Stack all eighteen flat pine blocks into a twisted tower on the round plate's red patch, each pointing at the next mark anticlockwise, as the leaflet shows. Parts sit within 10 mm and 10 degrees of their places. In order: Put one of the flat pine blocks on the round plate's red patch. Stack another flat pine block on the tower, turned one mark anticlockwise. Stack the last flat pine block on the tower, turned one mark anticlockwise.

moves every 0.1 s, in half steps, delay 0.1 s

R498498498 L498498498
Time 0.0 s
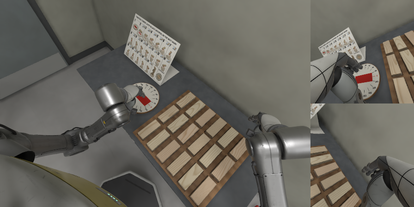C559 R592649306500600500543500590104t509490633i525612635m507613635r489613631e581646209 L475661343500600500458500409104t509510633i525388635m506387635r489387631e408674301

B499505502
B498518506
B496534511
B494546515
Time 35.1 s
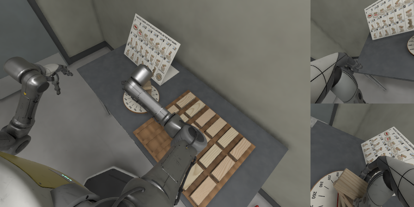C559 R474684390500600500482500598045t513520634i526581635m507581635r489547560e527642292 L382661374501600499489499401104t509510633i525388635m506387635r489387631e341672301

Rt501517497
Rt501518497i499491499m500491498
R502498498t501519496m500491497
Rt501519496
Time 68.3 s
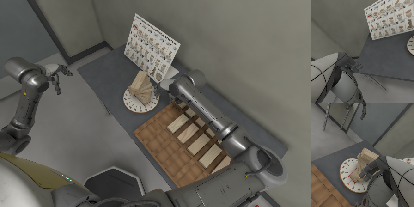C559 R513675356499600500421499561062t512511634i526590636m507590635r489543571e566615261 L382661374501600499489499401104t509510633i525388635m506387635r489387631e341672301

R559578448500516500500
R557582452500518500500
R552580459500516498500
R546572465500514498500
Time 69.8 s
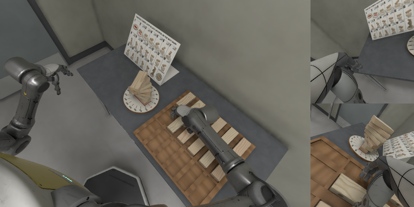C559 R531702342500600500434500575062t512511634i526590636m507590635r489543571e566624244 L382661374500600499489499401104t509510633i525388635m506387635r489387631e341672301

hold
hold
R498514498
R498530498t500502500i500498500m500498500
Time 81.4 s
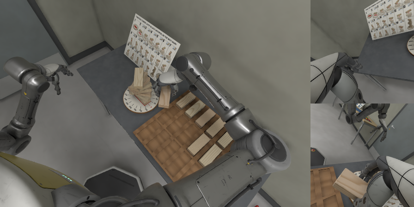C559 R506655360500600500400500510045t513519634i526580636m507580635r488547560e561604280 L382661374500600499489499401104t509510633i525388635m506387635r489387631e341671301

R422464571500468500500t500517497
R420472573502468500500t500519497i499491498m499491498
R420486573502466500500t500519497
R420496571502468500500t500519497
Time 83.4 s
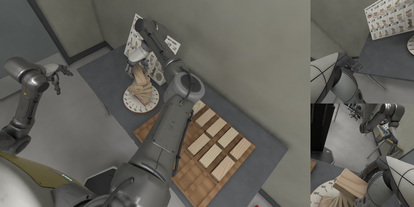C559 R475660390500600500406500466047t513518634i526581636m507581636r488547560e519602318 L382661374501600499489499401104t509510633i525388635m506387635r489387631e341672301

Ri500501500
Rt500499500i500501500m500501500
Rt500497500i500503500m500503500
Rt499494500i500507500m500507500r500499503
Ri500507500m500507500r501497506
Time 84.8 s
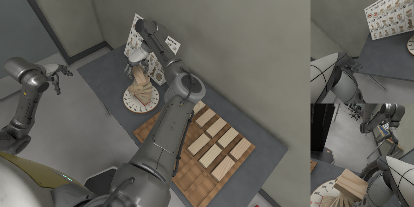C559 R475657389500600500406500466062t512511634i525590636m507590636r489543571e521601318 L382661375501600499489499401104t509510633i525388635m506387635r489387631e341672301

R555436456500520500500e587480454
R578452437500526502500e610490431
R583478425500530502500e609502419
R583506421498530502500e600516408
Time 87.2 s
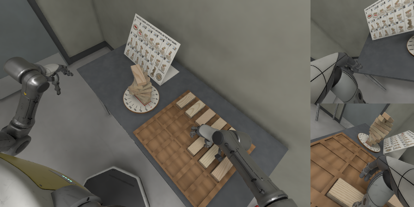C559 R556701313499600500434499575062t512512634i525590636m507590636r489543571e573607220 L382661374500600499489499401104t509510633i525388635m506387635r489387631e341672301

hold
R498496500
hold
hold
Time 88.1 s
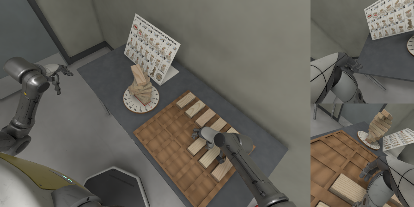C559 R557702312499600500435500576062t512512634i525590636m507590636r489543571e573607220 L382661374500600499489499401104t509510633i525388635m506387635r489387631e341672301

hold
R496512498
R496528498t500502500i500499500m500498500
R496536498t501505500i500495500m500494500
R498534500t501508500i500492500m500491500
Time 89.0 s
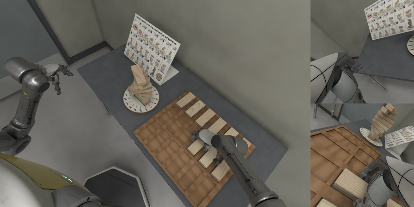C559 R557711312499600500435500576048t513518634i525582636m507582636r489543571e571614222 L382661374500600499489499401104t509510633i525388635m506387635r489387631e341672301

R498480498t502528493i499486497m500486495r500500497e506480502
R496456500t502529493i499486497m499486496r500500497e510468497
R485426509502490498500t502528493i499486497m499485496r500500497e512458501
R467408516500476500500t502526494m499486496r500500497
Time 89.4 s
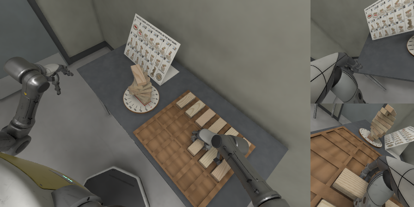C559 R556706312499600500434500575044t514520634i526580635m507581635r489543568e573608221 L382661374500600499489499401104t509510633i525388635m506387635r489387631e341672301

R456402529500468500500t502523495i499488498m500487497r500500497
R450406539500464500500t501521496i499489498m500489497r500501497
R447410547500464500500t501519496i499490498m500490497r500501497
R445414552498464502500t501517497i499491499m499490498r500501497
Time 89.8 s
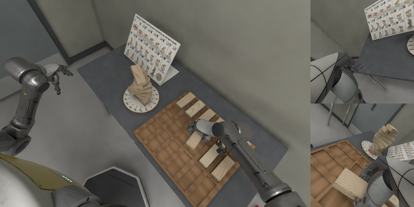C559 R548686319500600500419500558045t513520634i526580635m507580635r489544564e574602228 L382661374500600499489499401104t509510633i525388635m506387635r489387631e341672301

R443418554498462502500t501516497i499492499m499491498
R441420558500462500500t501516497r500501498
R440424562500464500500t501515498i499493499m500492498
R438428562500464502500t501514498r500502499e486498599
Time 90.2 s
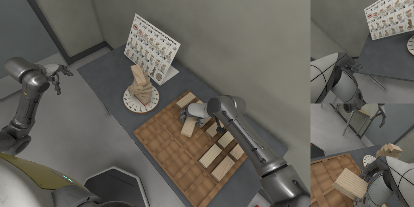C559 R537670331500600500406500535045t513519634i526580636m507580636r489545561e574602243 L382661374500600499489499401104t509510633i525388635m506387635r489387631e341672301

R436434564498462502500t501514498
R434438566500464500500t501515498
R430442566500464500500t501515498
R430446566500464500500t501515498
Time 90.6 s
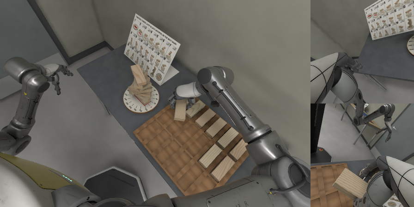C559 R524657345500600500400500509045t513519634i525580636m507580636r489547560e569602265 L382661374500600499490499401104t509510633i525388635m506387635r489387631e341672301

R428450569500464500500t501515498
R426456571500464500500t501515497
R424462571500464498500t501515497e429482615
R422468571502464498500t501515497e419480613
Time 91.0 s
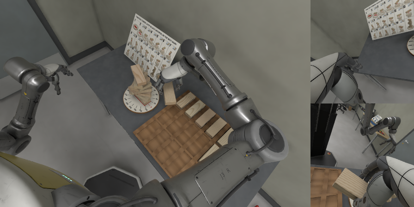C559 R509648360499600499402499482045t513519634i525580636m507580636r489547560e557600288 L382661374500600499490499401104t509510633i525388635m506387635r489387631e341672301

R420476569502464500500t501516498e410482606
R418484569502464500500t501517497i500492498m500491497
R416494569502464500500t501517497
R418500569502466498500t501517497i499492499
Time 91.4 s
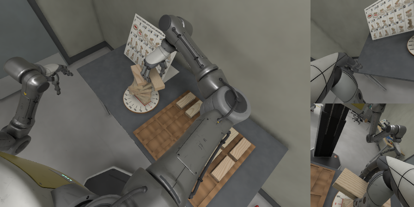C559 R492644375499600500410499457045t513519634i526580635m507580635r489547560e536596310 L382661374500600499490499401104t509510633i525388635m506387635r489387631e341672301

R424508561502468498500t501518497m499491498
R435512550502472498500t501519497
R452512533502482500500t501518497
R471508518502490500500t501517497
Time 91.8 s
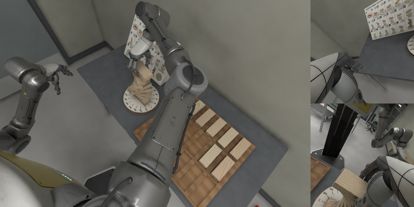C559 R477646388499600499421499438045t513519634i525580636m507580636r489547560e511593323 L382661375500600499490499401104t509510633i525388635m506387635r489387631e341672301

R488504507t501516497
R498500500502498498500t501515498m500492498
Rt501515498i500493499
Rt501515498
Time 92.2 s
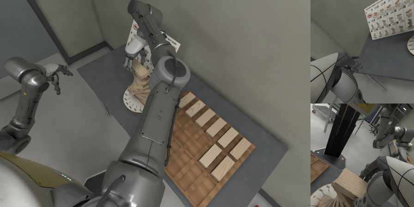C559 R475647390500600499424499436045t513519634i525580636m507580636r489547560e507592325 L382661374500600499489499401104t509510633i525388635m506387635r489387631e341672301

Rt501515498
Rt501514498
R504498494t501514498
R503498492t501514498i499494499m499493498
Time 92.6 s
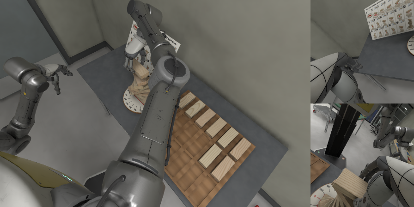C559 R475647390500600500424500436045t513519634i526580636m507580636r489547560e507592325 L382661374501600499489499401104t509510633i525388635m506387635r489387631e341672301

Rt501514498
Rt501514498
Rt501514497
Rt501515497
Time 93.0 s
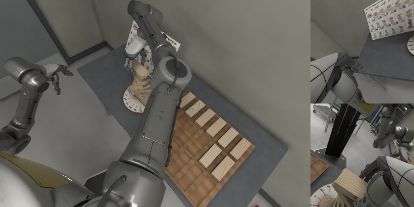C559 R475647390500600500423500436045t513519634i526580636m507580636r489547560e508593325 L382661374501600499489499401104t509510633i525388635m506387635r489387631e341672301

R502502496t501515497
R502516496t501517497i499492498m500492498
R502526496t501517497m500491498
R502524496t501518497
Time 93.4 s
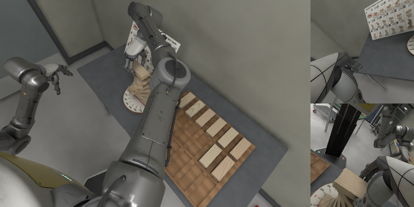C559 R475650390500600499423500436045t513519634i525580635m507580636r489547560e507594325 L382661374501600499489499401104t509510633i525388635m506387635r489387631e341672301

R502516496t500510499i500495500m500495499
R502510494t500501500i500499500m500499500
R500506494t500499500i500501500m500501500
hold
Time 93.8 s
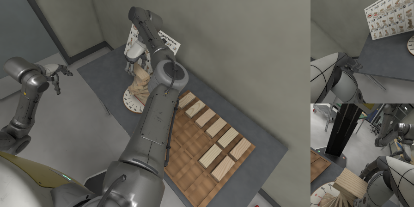C559 R475653390500600500423500436048t513517634i526581636m507581636r489547560e507596324 L382661374501600499489499401104t509510633i525388635m506387635r489387631e341672301

Rt500500499i500501500m500501500
Rt500499500i500501500m500501500
Rt499496500i500504500m500505500
Rt499493500i500508500m500508499r500498505
Rt499495500r500497507
Rt500498500r500497507
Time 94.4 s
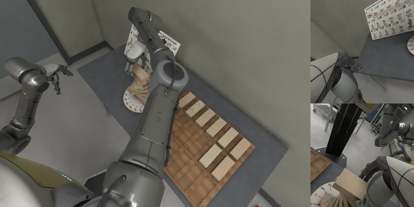C559 R475654390500600500423500436060t512512634i526588636m507588635r489545563e506596324 L382661374501600499489499401104t509510633i525388635m506387635r489387631e341672301

R502488496m500501500r500499506
R502470496t500501500e500478502
R517450489500506500500
R549438475500516500500r500500501
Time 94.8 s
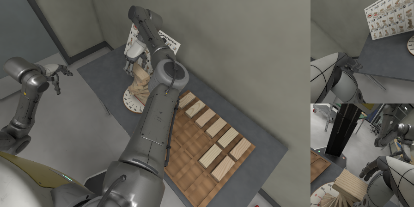C559 R475650390500600500423500436062t512511634i526590635m507590635r489544570e510593324 L382661375501600499489499401104t509510633i525388635m506387635r489387631e341672301

R576442459500524502500
R591460444500530502500
R592484434500532502500e622514424
R588506428498534502500e613520415
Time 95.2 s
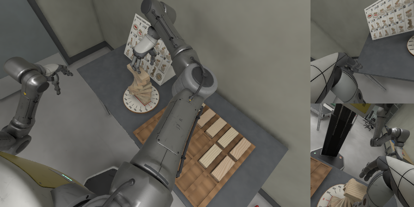C559 R490640381500600500413501451062t512512634i526590635m507590635r489544571e535593311 L382661374501600499489499401104t509510633i525388635m506387635r489387631e341672301

R579524425498534502500e601524412
R575538423498534502500
R571546423498532500500
R570550426500532500500
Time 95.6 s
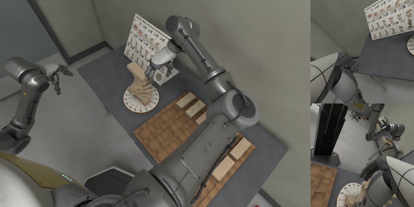C559 R507646366500600500404500473062t512512634i526590635m507590635r489544571e555599290 L382661374501600499489499401104t509510633i525388635m506387635r489387631e341672301

R566554426500532502500
R564556426500534502500
R562558426498534502500e546512399
R562560428498532500500
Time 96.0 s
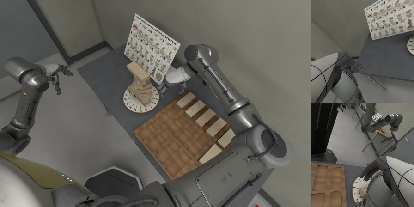C559 R520657351500600500400500497062t512512634i526590635m507590635r489544571e567603268 L382661374501600499489499401104t509510633i525388635m506387635r489387631e341672301

R562560428500532500500
R562560428500532500500
R562558428500532500500
R562558428500532500500
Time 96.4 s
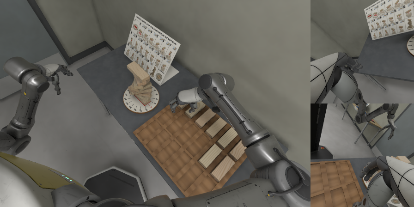C559 R534670336500600500402500521062t512512634i526590635m507590635r489544571e573604247 L382661374501600499489499401104t509510633i525388635m506387635r489387631e341671301

R562558430500532500500
R562558430500532500500
R562558430500534500500e505486426
R564556428500534500500
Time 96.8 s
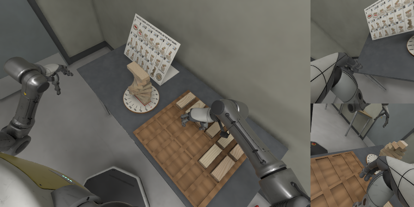C559 R547683321499600500410499543062t512512634i526590635m507590635r489544571e574603230 L382661374501600499489499401104t509510633i525388635m506387635r489387631e341672301

R566554428500532498500
R566552430500532498500
R562550434500530498500
R558544438500528500500
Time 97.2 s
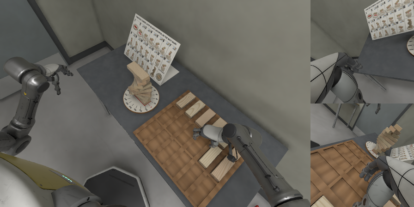C559 R561695306499600500423500564062t512512634i526590635m507590635r489544571e574601217 L382661374500600499489499401104t509510633i525388635m506387635r489387631e341672301

R547534451500522500500
R532522466500514498500
R519512479500508498500
R507504492
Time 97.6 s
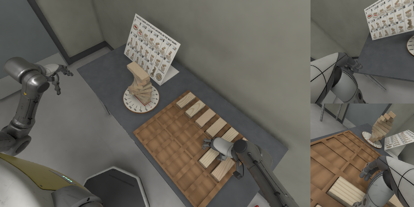C559 R570702297499600500432500574062t512512634i526590635m507590635r489544571e573601212 L382661374500600499489499401104t509510633i525388635m506387635r489387631e341672301

R500500496
hold
hold
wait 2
R496496502
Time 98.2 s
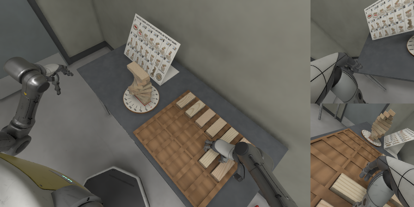C559 R570702297500600500433500574062t512512634i526590635m507590635r489544571e573601211 L382661374500600499489499401104t509510633i525388635m506387635r489387631e341672301

hold
hold
R496498498
hold
hold
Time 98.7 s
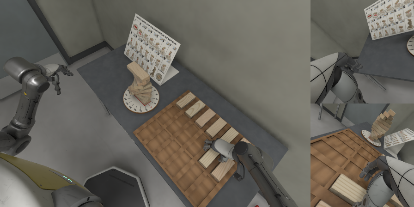C559 R570702297500600500433500574062t512512634i526590635m507590635r489544571e573601212 L382661374500600499489499401104t509510633i525388635m506387635r489387631e341672301

R498508500
R498524500t500501500i500499500
R496534500t501504500i500496500m500496500
R496536498t501508500i500492500m500493500
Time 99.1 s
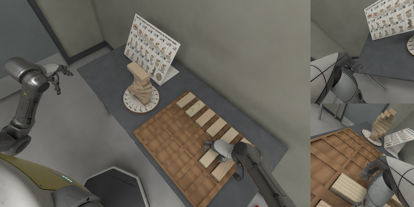C559 R570705297499600500433500574062t512512634i526589635m507590635r489544571e572605213 L382661374500600499489499401104t509510633i525388635m506387635r489387631e341672301

R498528498t502510500i500490500m500490500
R498518498t501504500i500495500m500495500e499512510
R498508500t500498500i500499500m500495500
Rt500508499i499496499m500497499
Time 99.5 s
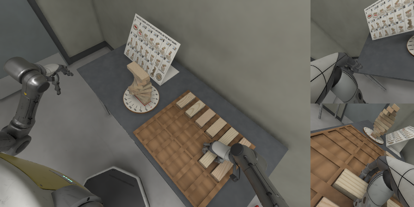C559 R570711297499600500433500574048t513518634i526582636m507582635r489544571e572607214 L382661374500600499489499401104t509510633i525388635m506387635r489387631e341672301

R498484498t502521496i499490498m500492498r500500497
R498462500t503532492i499485497m499488496
R483442519500508500500t502530492m499487496r500500497
R461428545500516500500t502529493i498484497m499486496r500500497
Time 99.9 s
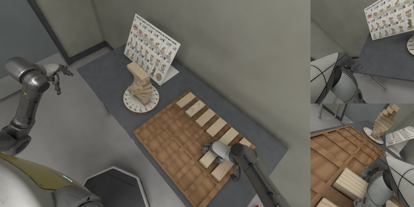C559 R570707297500600500433500575044t514520634i526581635m507581635r489544568e573603213 L382661374500600499489499401104t509510633i525388635m506387635r489387631e341672301

R446422561500522500500t502527493r500500497
R442420566500526500500t502525494i499486497m500488496r500500497
R442422566502526500500t501523495i499488498m500490497r500501497
R442422566502526500500t501521496i499489498m500491498r500501497
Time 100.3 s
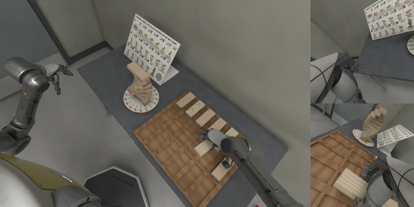C559 R559691310500600499447501585044t514520634i526580635m507581635r489544565e574595216 L382661374500600499490499401104t509510633i525388635m506387635r489387631e341672301

R442422566502528500500t501519496i499490498m499492498r500501497
R442424568502528500500t501518497r500501498
R442424568502528500500t501518497i499491499
R440426570502528502500t501518497r500502499
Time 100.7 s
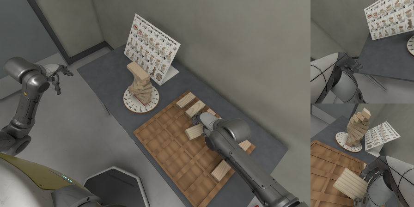C559 R548675325500600500464500593045t514520634i526581635m507581635r489545561e575598221 L382661374500600499489499401104t509510633i525388635m506387635r489387631e341672301

R438428570502528502500t501519497
R438428568500526500500t501518496m500492498
R438430568500526498500t501517497
R434432570500526500500t500517497
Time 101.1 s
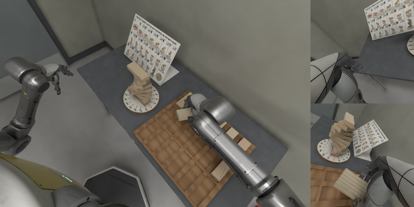C559 R536661339500600499483500599045t514520634i525581636m507581635r489547560e574606235 L382661374500600499489499401104t509510633i525388635m506387635r489387631e341672301

R432436570502526500500t500517497
R430438570502526500500t500517497
R426444571500528500500t500517497
R424448571500528498500t500517497
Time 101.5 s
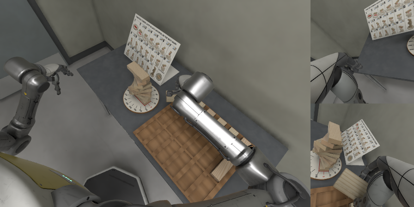C559 R522648355499600500503500600045t514520634i525581636m507581635r489547560e568612258 L382661374500600499489499401104t509510633i525388635m506387635r489387631e341672301

R420452571500526498500t500517497
R416458569500526498500t500517497e441496622
R414466567500526500500t500517497
R412474568502526500500t500517497
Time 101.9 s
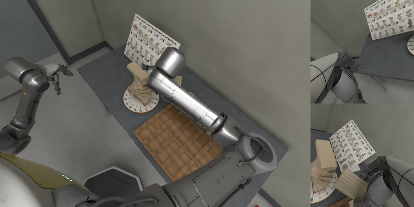C559 R506639370499600499522501597045t514520634i525581636m507581635r489547560e556612284 L382661374500600499490499401104t509510633i525388635m506387635r489387631e341671301

R408486564502526498500t500517497
R406496562502526498500t500517497
R409508554500524500500t500517497
R419516543500520500500t500517497
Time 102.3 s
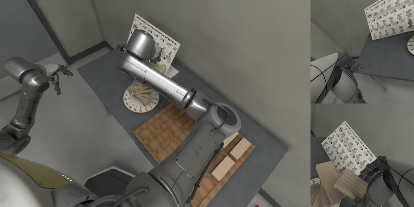C559 R487637384499600499541501591045t514520634i525581636m507581635r489547560e537612304 L382661374500600499490499401104t509510633i525388635m506387635r489387631e341671301

R440518530502516500500t500517497e435504544
R459516519502510500500t500517497e458502527
R480508507502504500500t500517497
R494502500t500517497
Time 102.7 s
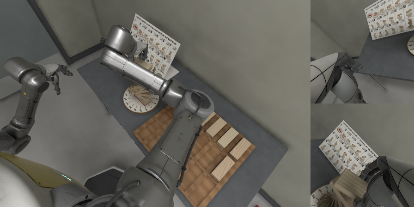C559 R475640391500600499550501587045t514520634i525581636m507581635r489547560e527613311 L382661374500600499489499401104t509510633i525388635m506387635r489387631e341672301

Rt500517497
Rt500517497
Rt500517497
Rt500517497i500491498
R502498496t499517497
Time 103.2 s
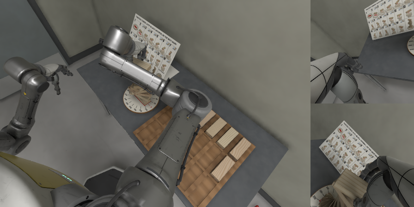C559 R475641391500600500550500587045t514520634i525581636m507581635r489547560e527613311 L382661374501600499489499401104t509510633i525388635m506387635r489387631e341672301

R504498494t499517496
Rt500518496
Rt500519496
R502498498t500520496i499490498m500491498
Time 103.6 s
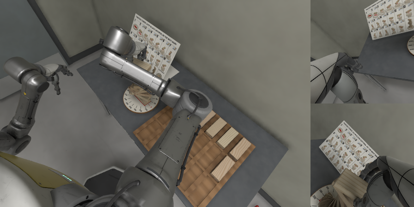C559 R475641390500600500550500587045t514520634i526581635m507581635r489547560e527613311 L382661374501600499489499401104t509510633i525388635m506387635r489387631e341672301

Rt500521496
R502500498t500521496
R500512498t500521496
R500524498t500521496
R500526496t500520496
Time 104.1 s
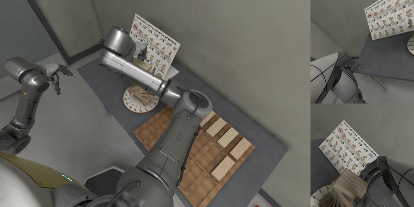C559 R475643390500600500550500587045t514520634i526581635m508581635r489547560e527615310 L382661374501600499489499401104t509510633i525388635m506387635r489387631e341672301

R500522496t500514498i499493499m499494498
R500516496t500504500i500498500m500498500
R500508498t500499500i500501500m500501500
hold
